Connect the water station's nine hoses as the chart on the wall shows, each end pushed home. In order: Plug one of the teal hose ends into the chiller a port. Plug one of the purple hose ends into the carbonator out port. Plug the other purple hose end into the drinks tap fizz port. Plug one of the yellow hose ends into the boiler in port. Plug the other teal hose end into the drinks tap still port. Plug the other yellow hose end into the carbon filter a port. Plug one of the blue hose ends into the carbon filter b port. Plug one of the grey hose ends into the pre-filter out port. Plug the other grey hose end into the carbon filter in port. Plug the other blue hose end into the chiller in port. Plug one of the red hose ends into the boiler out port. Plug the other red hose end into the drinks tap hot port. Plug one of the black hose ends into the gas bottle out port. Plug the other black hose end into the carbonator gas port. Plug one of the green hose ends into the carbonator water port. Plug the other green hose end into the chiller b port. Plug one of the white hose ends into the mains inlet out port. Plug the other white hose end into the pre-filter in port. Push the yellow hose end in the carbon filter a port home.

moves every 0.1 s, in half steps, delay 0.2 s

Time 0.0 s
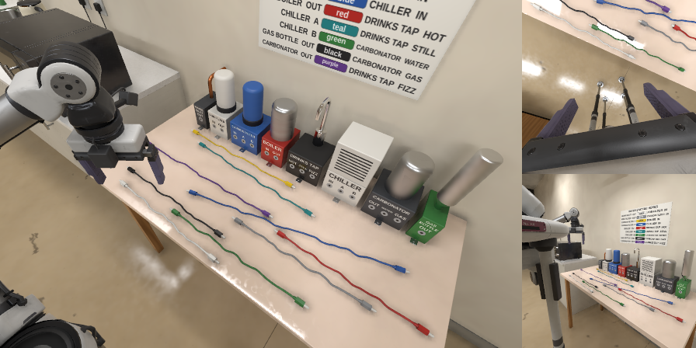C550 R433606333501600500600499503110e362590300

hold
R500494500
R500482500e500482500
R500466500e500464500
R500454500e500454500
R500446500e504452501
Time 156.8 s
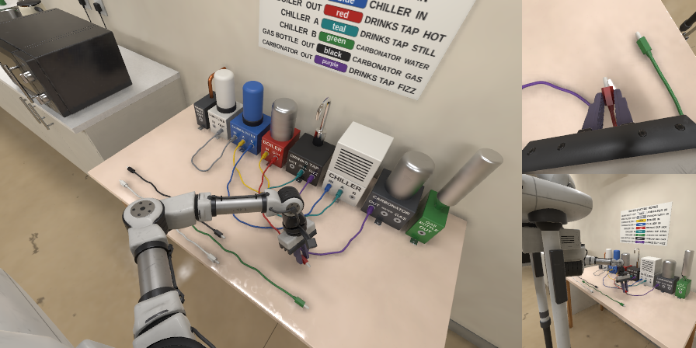C550 R536694328527591467423500437018e433635326

R490454588499442498500
R491470589499440498500e486474493
R492480591500440500500
R489488590500442500500
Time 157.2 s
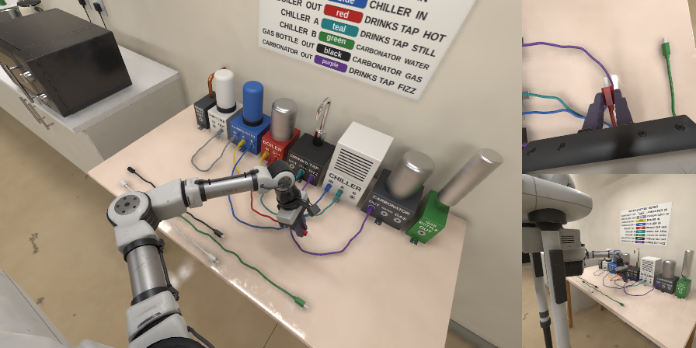C550 R535680345537591480453500412018e429627325

R489494590502442499500
R487502590502440499500e502484501
R485504591502440499500e510482506
R486508593500440500500e517480508
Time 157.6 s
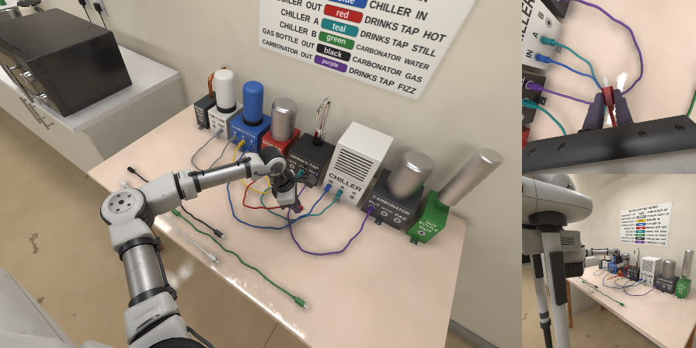C550 R533677364542591497495499400018e428623324

R484516593500440500500
R484522593500442500500
R484528593502442499500
R484544595502442499500
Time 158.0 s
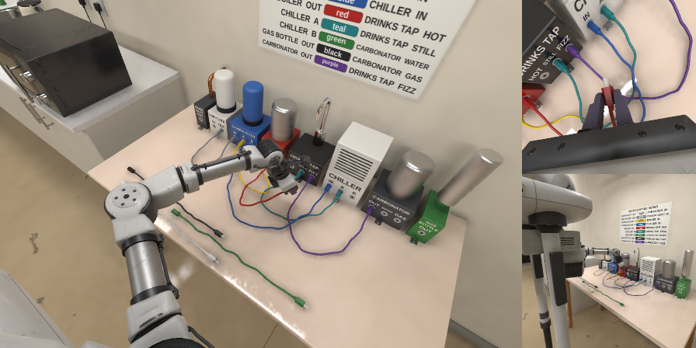C550 R530680384539591516539499408018e431620326

R484556595500446500500e547516520
R491558583500458500500e552520523
R501552566502472499500
R508540545502486499500
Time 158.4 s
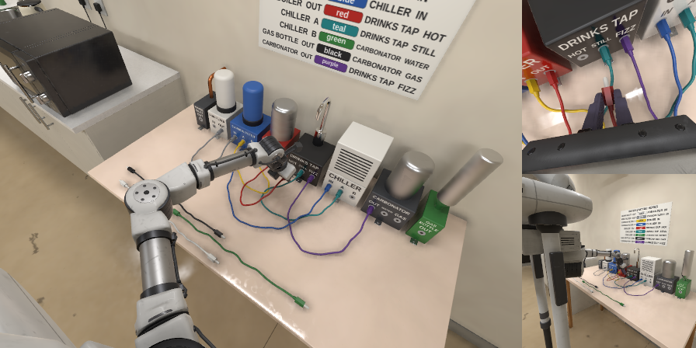C550 R526688405529591530573499432018e440622330

R512522530
R510508514501498502500
hold
R500500500500500500500
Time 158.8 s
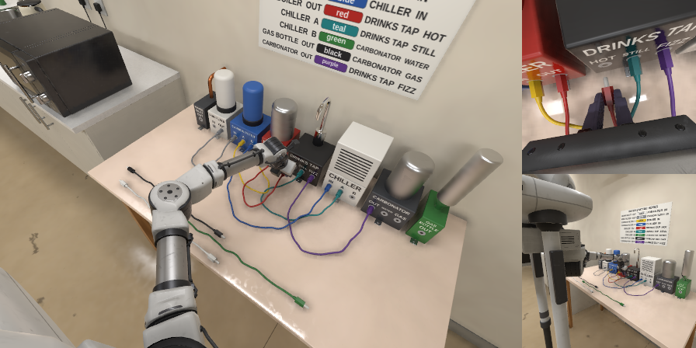C550 R527696415525591534581500442018e449627333

hold
hold
hold
hold
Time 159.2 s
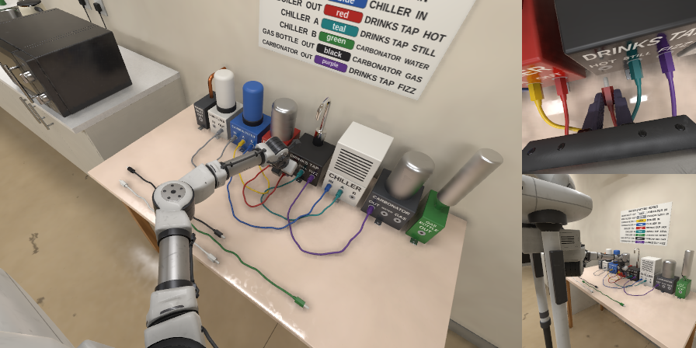C550 R528697416524591535582500442018e450628333

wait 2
R502500499
R505502503
R508502506500498500500
R510502506
R510502506
R508502508
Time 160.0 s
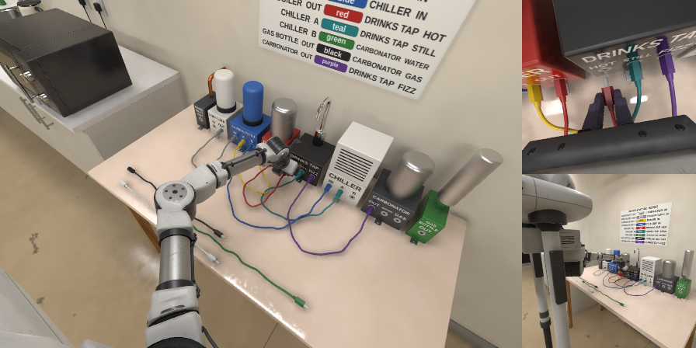C550 R529697417524591535582500443018e451628334

R507500511
R508500508
R508498508
R507498511
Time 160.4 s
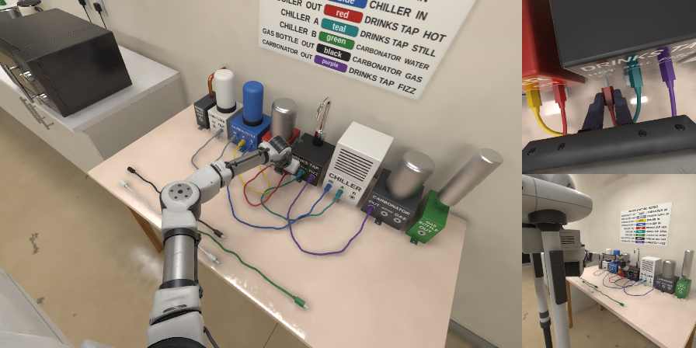C550 R531697418524591535582500443018e454629334

R507500511
R509500512
R510500514
R509500512e515498502
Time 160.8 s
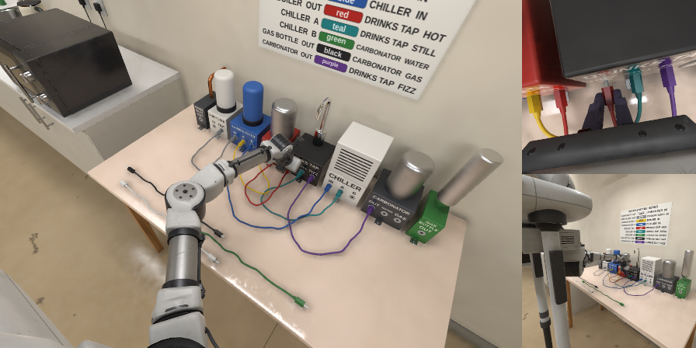C550 R532697420524591534582500443018e457629335

R510500514e515498502
R513500517e517500502
R515502519e519504503
R512500515e513502501
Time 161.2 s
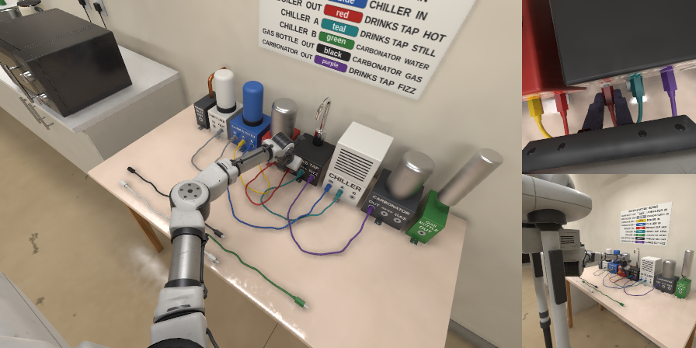C550 R532697421523591533582500443018e460629335

Re511502503
R509502510
R506502507
R503502503
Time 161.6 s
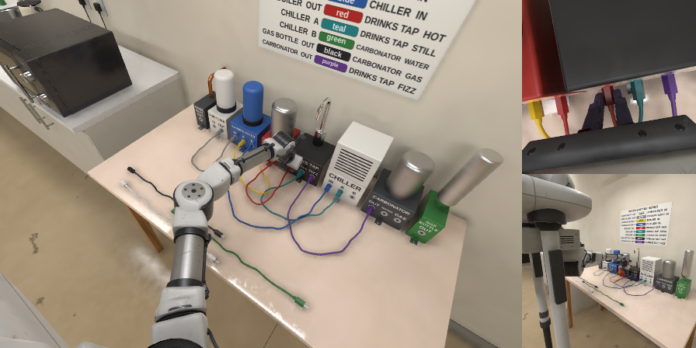C550 R533697422523592533582500443018e462629335

R502502499
R499500498
hold
hold
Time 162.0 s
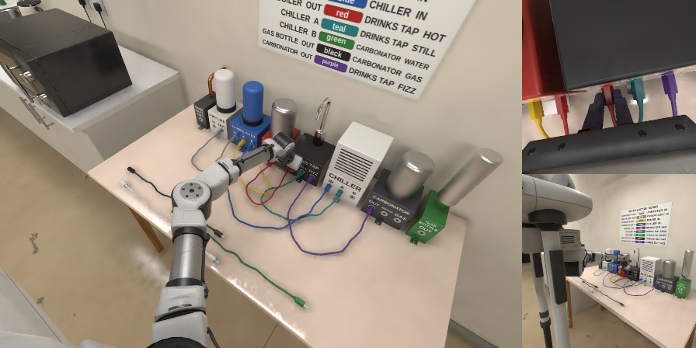C550 R533697422524591534582500443018e460629335

R500500500500500500510
hold
hold
R500500500
hold
